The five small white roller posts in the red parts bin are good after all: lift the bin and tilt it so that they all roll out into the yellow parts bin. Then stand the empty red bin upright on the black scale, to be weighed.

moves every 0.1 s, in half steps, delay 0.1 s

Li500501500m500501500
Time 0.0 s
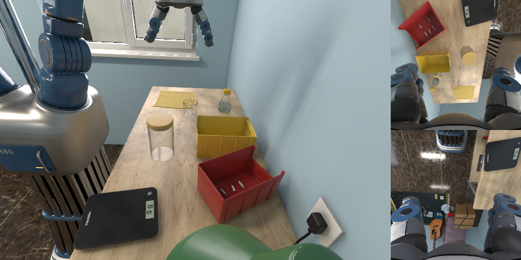C535 R377533303500600500600500500114t500428616i515570617m485570617e320475355 L492519375500600500400500500115t500572616i515429617m485429617e424461412

L506510500499506498500t500495500i500506500m500506500
L516528498500514496500t500488500i500512500m500512500
L529552498502522493500t500488500i500511500m500511500
L539572496501532491500t500490499i500511499m500511499
L545582496501536491500t500490499i500511499m500511499
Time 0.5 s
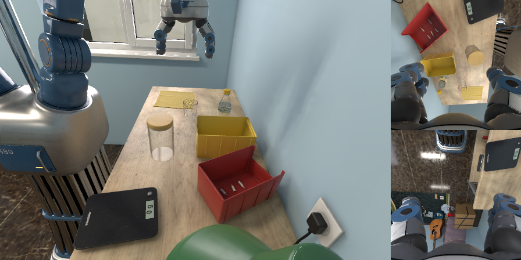C535 R377533303500600500600500500114t500428616i515570617m485570617e320475355 L497528375504600500401504513097t500561616i515441618m485441618e426462410

L545584496500536489500t500489500i500511500m500511500
L545584496500536489500t500488500i500512500m500512500
L544584497498536488500t500488500i500512500m500512500
L544586497498536488500t500488500i500512500m500512500
L544586497498536490500t500488500i500511500m500511500
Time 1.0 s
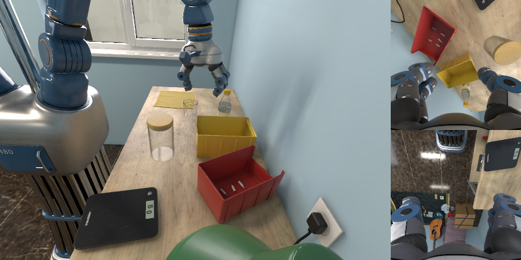C535 R377533303500600500600500500114t500428616i515570617m485570617e320475355 L510552373513599497412513547066t500545616i515457617m485457617e436466403

L544586497496536491500t500497500i500503500m500503500
L544586497494534489500t500489497i500509498m500509498
L544586497494532489500t500498500i500502500m500502500
L544584497495532491500t500492498i500506499m500506499
L544586497495532491500t500500501i500500501m500500501
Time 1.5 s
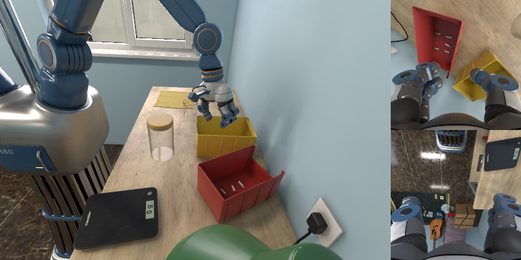C535 R377533303500600500600500500114t500428616i515570617m485570617e320475355 L522576372519597488434521572046t500535615i515466617m485466617e450475394

L541588495495532491500t500496499i500504499m500504499
L535578497495528493500t500502501i500499501m500499501
L529562498494520496500
L520546497494514496500
L513534500497510497500i500499500m500499500
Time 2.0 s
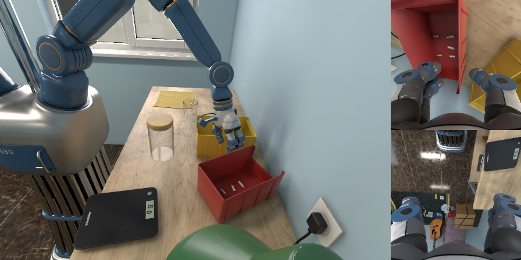C535 R377533303500600500600500500114t500428616i515570617m485570617e320475355 L531597371520596479455528585044t500534616i515467618m485467618e465490394

L506520500
hold
hold
hold
hold
L502518499t500497500i500504500m500504500
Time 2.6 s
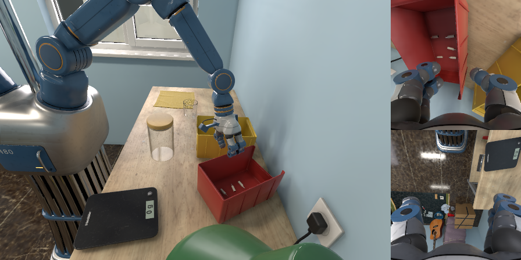C535 R377533303500600500600500500114t500428616i515570617m485570617e320475355 L532601371520595478458529586045t500534616i515466617m485466617e469494395

L501536497t500495500i500505500m500505500
L499550498t500495500i500505500m500505500
L499554498t500495500i500505500m500505500
L499550498t500495500i500505500m500505500
L500540500t500495500i500505500m500505500
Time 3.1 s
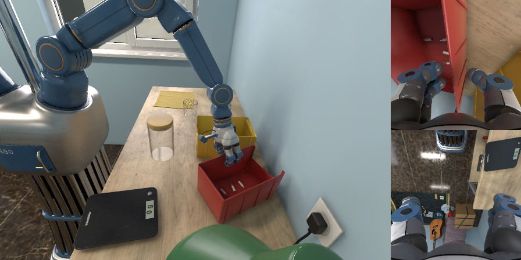C535 R377533303500600500600500500114t500428616i515570617m485570617e320475355 L533611370520595478458529586036t500530616i515471617m485471617e473501395

L501530502t500495500i500505500m500505500
L499520503t500495500i500505500m500505500
L500508500t500495500i500506500m500506500
Lt500495500i500506500m500506500
Lt500495500i500506500m500506500
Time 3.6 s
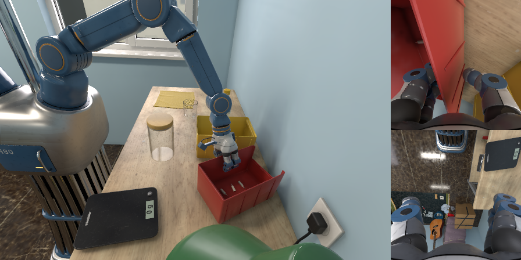C535 R377533303500600500600500500114t500428616i515570617m485570617e320475355 L533619370520595478458529586021t500522616i515479618m485479618e475506395

Lt500495500i500506500m500506500
Lt500495500i500506500m500506500
Lt500495500i500508502m500508502
Lt500494500i500508502m500508502
Lt500494500i500508500m500508500
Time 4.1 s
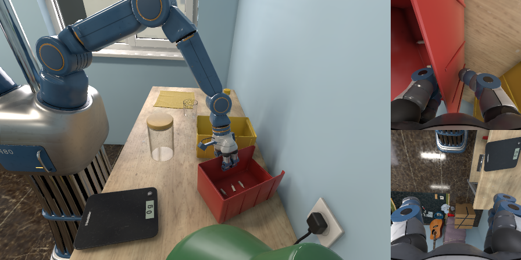C535 R377533303500600500600500500114t500428616i515570617m485570617e320475355 L533619370520595478458529586007t500515616i515486620m485486620e475506395

Lt500494500i500508498m500508498
Lt500495497i500506497m500506497
L500498500500502500500t500488491i500512493m500512493
L501490504500506500500t500482483i500519487m500519487
L503480507500512500500t500482483i500520486m500519486
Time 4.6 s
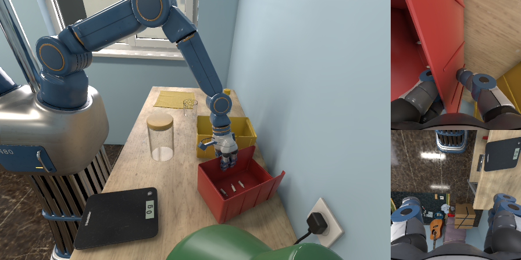C535 R377533303500600500600500500114t500428616i515570617m485570617e320475355 L533619370520595478459529586000t500511616i515491620m485491620e475506395

L504464511500522500500t500482484i500520487m500520488
L506450515501530502500t500482485
L507434519500538506500i500520488
L505424526502544510500m500520487
L503418531505546513500
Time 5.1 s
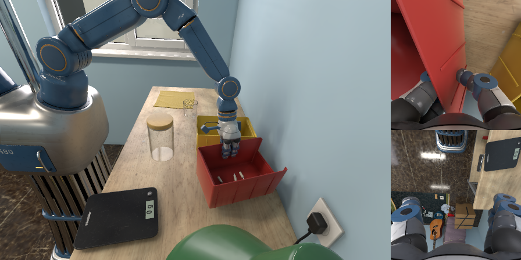C535 R377533303500600500600500500114t500428616i515570617m485570617e320475355 L534606374510596475483527595000t500511615i515491620m485493619e474501400

L502420533508546516500m500518489
L501422536511544517500
L499424537513542517500
L499426539515542518500
L498428539516542520500
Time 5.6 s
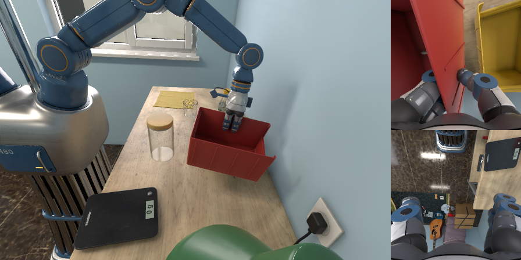C535 R377533303500600500600500500114t500428616i515570617m485570617e320475355 L535585384487598486521516596000t500511615i515492619m485493619e472499402

L498434539520540520500
L499436539522538519500
L501440538523538517500
L502444540525538516500
L505450541529538515500
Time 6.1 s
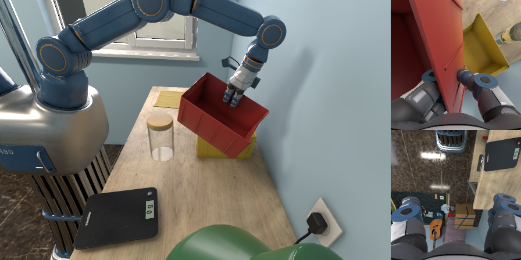C535 R377533303500600500600500500114t500428616i515570617m485570617e320475355 L535567395471594516554503584000t500511615i515492620m485493619e475504398

L507454540531536514500
L508460540530536512500
L511464541531536510500
L514468542535534508500
L518474542534534506500
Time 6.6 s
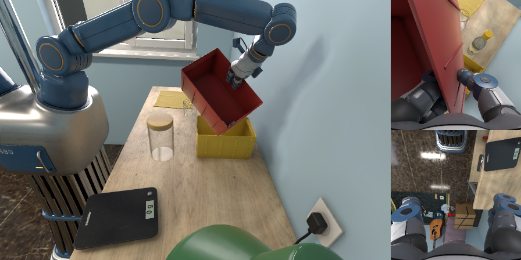C535 R377533303500600500600500500114t500428616i515570617m485570617e320475355 L538556406473581553580488559000t500512615i515492620m485494619e476508393

L524480542534536504500i501520487m500516490
L529484543535534502500
L527490539530530500500
L526494535525526499500
L523496528519520499500i502522485m501514491
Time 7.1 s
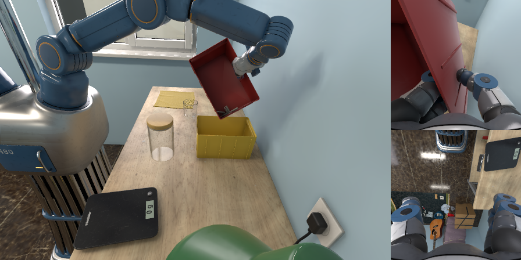C535 R377533303500600500600500500114t500428616i515570617m485570617e320475355 L545552417493560580593476526000t500511615i514491620m484495618e474506389

L518500519513514500500
L510500509506508500500
hold
Li503525483m501512492
L498498501503500501500
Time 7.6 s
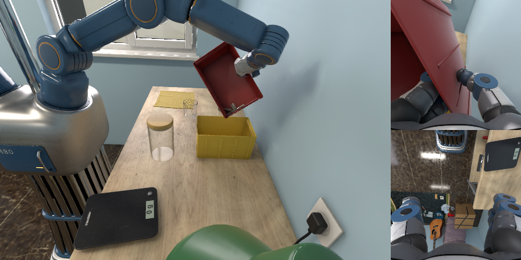C535 R377533303500600500600500500114t500428616i515570617m485570617e320475355 L548552421501553585595473516000t500511615i513489621m484496618e474505388

hold
hold
L497500499509500501500
L495502498519502499500i504526483m501511493
L493504494528504494500
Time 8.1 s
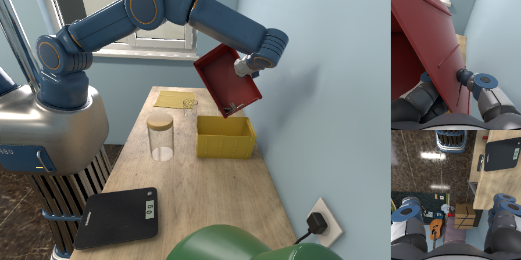C535 R377533303500600500600500500114t500428616i515570617m485570617e320475355 L548552421501549587595473514000t500511615i513489621m484496618e474506388

L493504494531506493500
L493506492533506492500
L492510490534506489500e500518478
L491512486534508489500e502522476
L491512486533508492500i504525483m500510494
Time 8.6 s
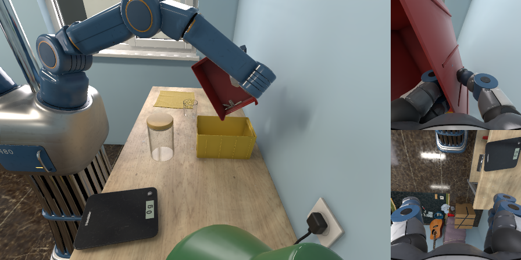C535 R377533303500600500600500500114t500428616i515570617m485570617e320475355 L546555418510520598592461499000t500512615i514490621m484496618e473509381

L490514480533508492500
L490516474533508490500
L489518470532508488500
L487520466534508487500
L487522464534508487500
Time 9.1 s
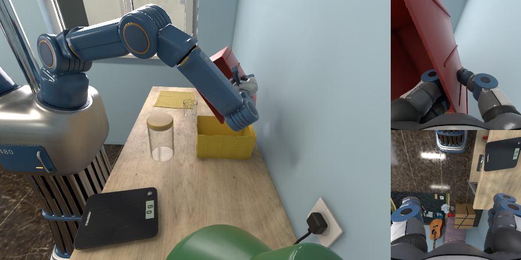C535 R377533303500600500600500500114t500428616i515570617m485570617e320475355 L543560411518488598587455479000t500511615i514490621m484495618e473518372

L488522462532508488500t499481484i505526482
L488524462533510490500
L487526466534510489500
L489526470531508491500t499480484m500509494
Re499500498 L490524474527506492500e490570480
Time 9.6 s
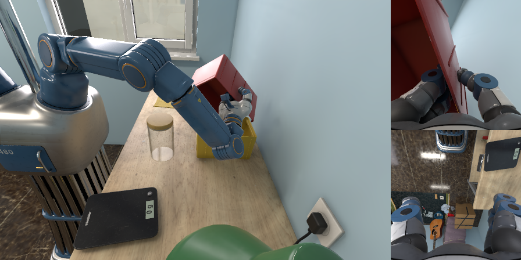C535 R377533303500600500600500500114t500428616i515570617m485570617e320475355 L540567401523457587579455457000t500512615i514490620m484495618e473535364

L492520479523506493500e486560480
L494516483519506495500e491550488
L496508491
L498502501504500500500
L499496503
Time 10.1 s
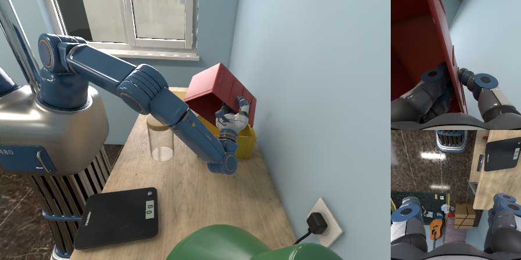C535 R377533303500600500600500500114t500428616i515570617m485570617e320476355 L539572396524443579574458448000t500512616i514490620m484495618e470549361

hold
Lt499480483m500508495
Lt499480483
Lt499480484
Lt499480484i505526482
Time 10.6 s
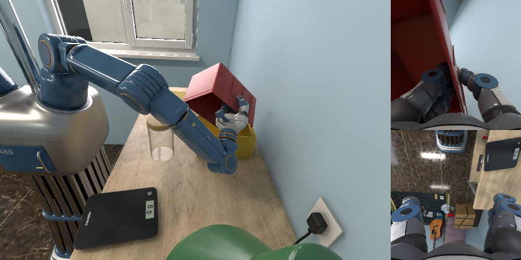C535 R377533303500600500600500500114t500428616i515570617m485570617e320475355 L539572396524443579574459448000t500512615i514491620m484495618e470549361

Lt499480484
Lt499479484
Lt499479483
Lt499479483i504524483
Lt499479483m500508496
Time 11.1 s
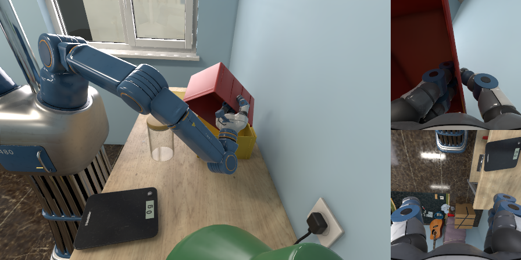C535 R377533303500600500600500500114t500428616i515570617m485570617e320475355 L539572396524443579574459448000t500513616i515492620m484495618e471549361

Lt499479483
L497494499501500502500t499479482
L489478493493500503500t499479482m500510494e490464480
Re500500500 L478460487481498505500t499479483e479428465
L461442476469496507500t499479483e467386463
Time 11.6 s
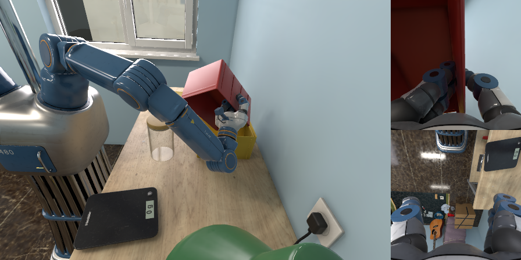C535 R377533303500600500600500500114t500428616i515570617m485570617e320476355 L537569395524447581575457450000t500512616i516493619m485493619e470546359

L446434465457494510500t499479483
L434438454449492513500t499479483i503522485
L428448446444492515500t499479482
L426466440442492517500t499479482
L425484436441492520500t499479483
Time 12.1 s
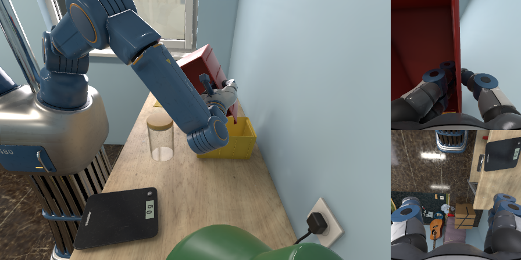C535 R377533303500600500600500500114t500428616i515570617m485570617e320475355 L523555385523486596581448473000t500512615i516493619m485493619e458510354

L426502434442490522500t499479483
L427516431444490521500t499480483i503522484m499512493
L427530429443492519500t499480484
L427542429441494520500t499480484
L427554429442494522500t499480484
